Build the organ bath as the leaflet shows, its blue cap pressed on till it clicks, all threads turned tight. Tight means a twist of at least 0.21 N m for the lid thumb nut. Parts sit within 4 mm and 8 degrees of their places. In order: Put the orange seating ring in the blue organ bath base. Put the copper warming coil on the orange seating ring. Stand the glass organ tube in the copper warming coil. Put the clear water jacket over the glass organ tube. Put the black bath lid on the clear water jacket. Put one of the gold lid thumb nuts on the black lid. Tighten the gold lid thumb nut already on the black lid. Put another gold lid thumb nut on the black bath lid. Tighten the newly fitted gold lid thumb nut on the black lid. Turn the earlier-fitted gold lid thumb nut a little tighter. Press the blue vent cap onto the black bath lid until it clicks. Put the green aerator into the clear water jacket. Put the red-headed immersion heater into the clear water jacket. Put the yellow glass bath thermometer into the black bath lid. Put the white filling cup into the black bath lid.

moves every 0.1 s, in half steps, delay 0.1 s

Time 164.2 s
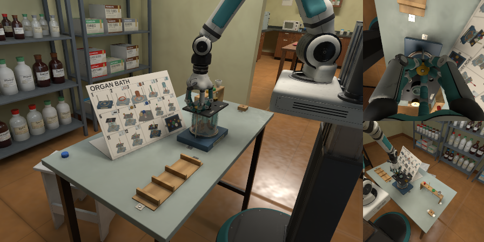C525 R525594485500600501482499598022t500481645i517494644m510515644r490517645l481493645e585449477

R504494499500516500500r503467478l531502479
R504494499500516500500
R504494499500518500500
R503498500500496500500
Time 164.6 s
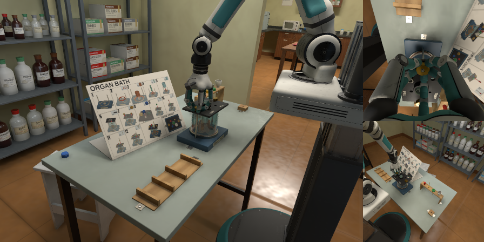C525 R525594485500600501493499600022t500481645i517494644m510515644r490517645l481493645e585449477

hold
Ri483517485l529502480
hold
hold
Rt500513493i487507492m489489491r505477487l521503488
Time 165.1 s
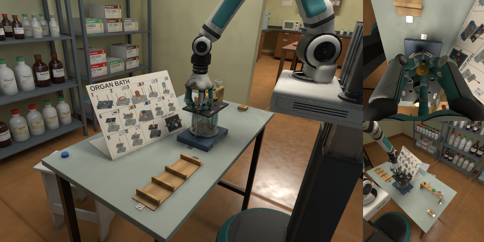C525 R525594485500600501487499599022t500481645i517496644m509515644r488516645l481492645e585449477

Rt500503499i497503499m497497499r501494498l505501498
Rt500499500i501500500m500501500r499500500l500500501
Rm500501500r499500500l500499500
Rt500499499i501501499m500501499r499500499l500499499
Ri501501499r499499499l500499499
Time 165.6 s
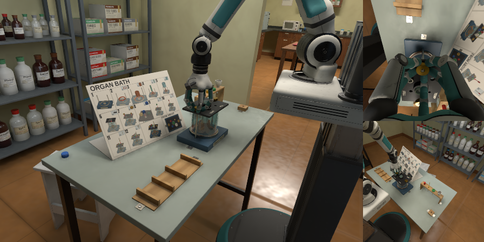C525 R525594485500600501488499599027t500479645i519494644m511517645r488519646l478492646e585449477

Rt500497499i503500499m501502499r497501499l497498499
Rt500492501i509498501m505507501r494505500l493497500
Ri511496502m507508502r493507501l492498501
Rt500494501i508497502m506506502r495506501l495499501
Rt500497501i504498502r498503501l497500501
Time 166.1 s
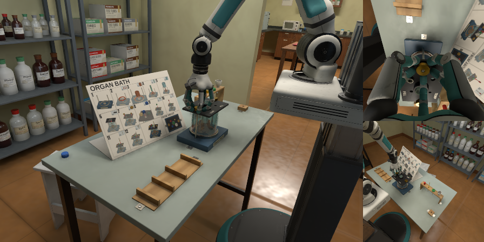C525 R525594485501600501488499599043t500471646i528492645m517524646r482524646l472490646e585449477

Ri501499501
Rm501501501
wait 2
R503476500
R503454500
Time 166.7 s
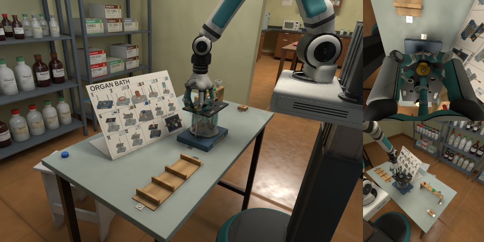C525 R525593485501600501488499599045t500469647i529491646m518524646r481525646l471490646e587448477

R504446502
R504452502
R501470502
hold
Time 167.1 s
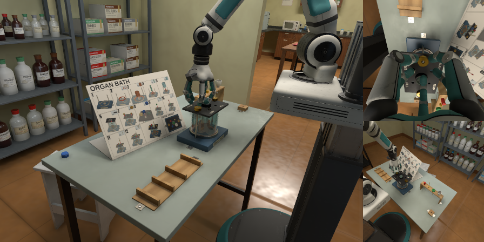C525 R525583485500600501488499599046t500469647i529491646m518525647r481525646l471490646e594445476

hold
hold
hold
B504506500
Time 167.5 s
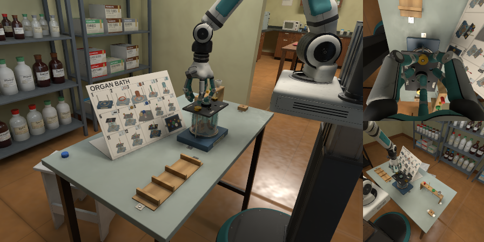C525 R525583485500600501488499599046t500469647i529491646m518525647r481525646l471490646e594445476

B510515500
B517526500
B523536500
R498500497 B528545500
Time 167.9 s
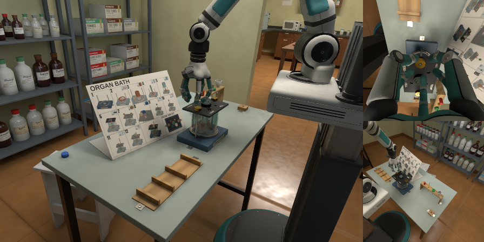C525 R518582481500600501488499599046t500469647i529491646m518525647r481525646l471490646e583445470

B532550499
B534554499
B535555500
B534554500
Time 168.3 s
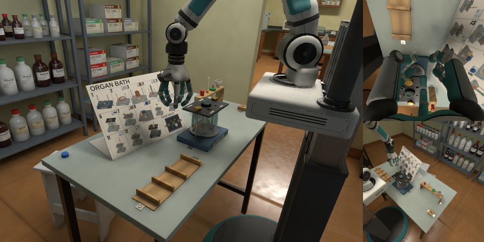C525 R495583467500600501489499599046t500469647i529491646m518525647r481525646l471490646e561445456

B532550500
B528544500
B523536500
B517527499
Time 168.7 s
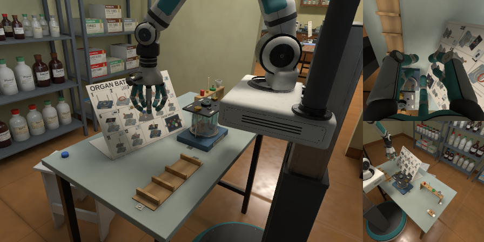C525 R474583454501600501489499599046t500469647i529491646m518525647r481525646l471490646e542445444

B510516500
hold
hold
hold
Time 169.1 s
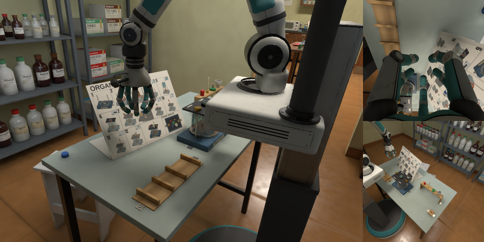C525 R469583451501600501489499599046t500469647i529491646m518525647r481525646l471490646e538445442

hold
hold
hold
hold
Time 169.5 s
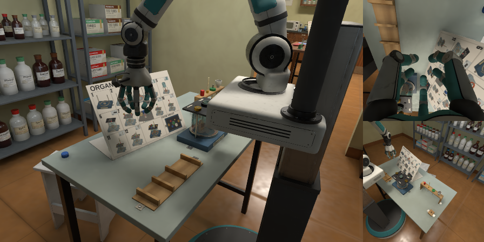C525 R469583450501600501489499599046t500469647i529491646m518525647r481525646l471490646e538445442

hold
R488482496t500502500i498500500m499498500r501499500l501501500
R467466492t500502499i497501499m498497499r502498499l502501499
R438462485t500510496i487504495m492488494r508489495l513504495
